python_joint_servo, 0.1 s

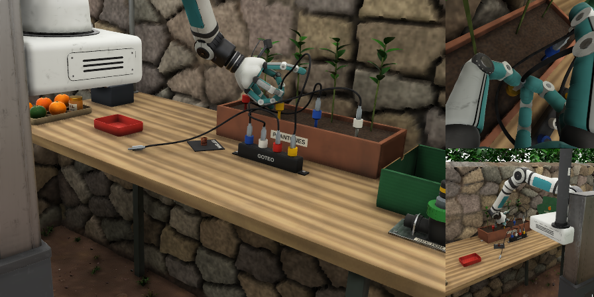R joints -23 66 76 -81 55 -102, 763 83 155, 55 -64 -54, -83 -32 -46, 8, tips 0 -10 132, 90 -29 144, 12 5 132, 3 12 131, -90 -29 145. Torso joints 870. Base. Camera -331 -832 476, 65 69 -33, 73 -68 4
arm.servo_j([-0.406, 1.150, 1.334, -1.411, 0.956, -1.784])
arm.gripper.move(0.008)
arm.move_thumb(0.000, -0.010, 0.132)
arm.move_index(0.090, -0.029, 0.144)
arm.move_middle(0.012, 0.005, 0.132)
arm.move_ring(0.003, 0.012, 0.131)
arm.move_little(-0.090, -0.029, 0.145)
torso.move(0.870)
base.move(0.000, 0.000, 0.000)

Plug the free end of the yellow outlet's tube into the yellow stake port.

arm.servo_j([-0.404, 1.149, 1.339, -1.406, 0.951, -1.792])
arm.gripper.move(0.013)
arm.move_thumb(0.000, 0.014, 0.104)
arm.move_index(0.090, -0.030, 0.145)
arm.move_middle(-0.009, -0.012, 0.107)
arm.move_ring(0.008, -0.011, 0.107)
torso.move(0.869)
